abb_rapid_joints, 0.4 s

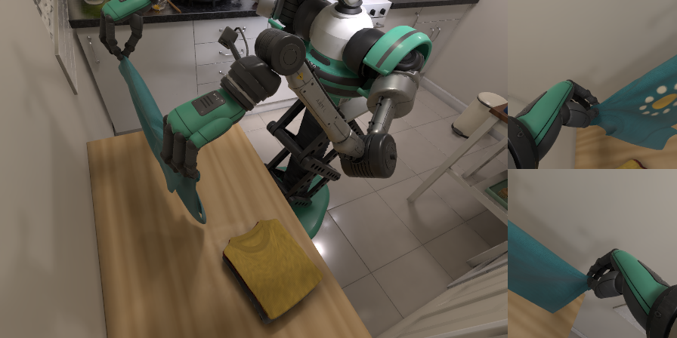R joints 110 41 -82 90 63 -74 52, 637 -140 1156, 21 3 -98, 98 1 21, 0, tips 15 46 121, 20 59 125, 4 57 124, -12 54 122, -28 56 109. L joints 76 32 -29 87 38 -90 20, 654 236 1155, 22 -1 -98, -98 4 -22, 0, tips 18 -47 122, 25 -59 127, 4 -53 125, -13 -48 122, -27 -50 109. Torso joints 249. Base. Camera 749 517 1485, -43 -49 -76, -82 56 11
T_ROB_R: MoveAbsJ [109.7,40.7,-81.6,90.4,63.1,-73.6,51.6], vmax, fine, tool0;
T_ROB_R: g_MoveTo 0.0;
T_ROB_R: Set_thumb [15.2,46.2,121.1];
T_ROB_R: Set_index [20.3,58.6,124.8];
T_ROB_R: Set_middle [3.9,56.8,124.2];
T_ROB_R: Set_ring [-12.5,53.7,121.5];
T_ROB_R: Set_little [-27.9,55.8,109.4];
T_ROB_L: MoveAbsJ [75.8,31.7,-28.5,86.5,38.2,-89.8,20.2], vmax, fine, tool0;
T_ROB_L: g_MoveTo 0.0;
T_ROB_L: Set_thumb [18.1,-46.5,122.0];
T_ROB_L: Set_index [24.9,-58.7,126.7];
T_ROB_L: Set_middle [3.7,-53.3,124.9];
T_ROB_L: Set_ring [-12.8,-48.2,121.7];
T_ROB_L: Set_little [-27.4,-50.2,109.3];
Set_torso [249.3];
Set_base [0.0,0.0,0.0];

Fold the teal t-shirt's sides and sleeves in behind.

T_ROB_R: MoveAbsJ [108.9,37.6,-82.4,83.0,59.7,-70.8,51.3], vmax, fine, tool0;
T_ROB_R: Set_thumb [19.0,68.5,109.5];
T_ROB_R: Set_index [19.7,41.6,117.9];
T_ROB_R: Set_middle [4.9,50.8,121.8];
T_ROB_R: Set_ring [-12.5,53.9,121.6];
T_ROB_L: MoveAbsJ [80.7,25.5,-30.7,71.9,36.5,-80.5,14.1], vmax, fine, tool0;
T_ROB_L: Set_thumb [19.6,-70.9,108.7];
T_ROB_L: Set_index [19.9,-36.3,117.3];
T_ROB_L: Set_middle [4.4,-45.6,120.7];
T_ROB_L: Set_ring [-12.8,-48.1,121.7];
T_ROB_L: Set_little [-27.3,-50.2,109.3];
Set_base [-0.1,0.1,0.0];
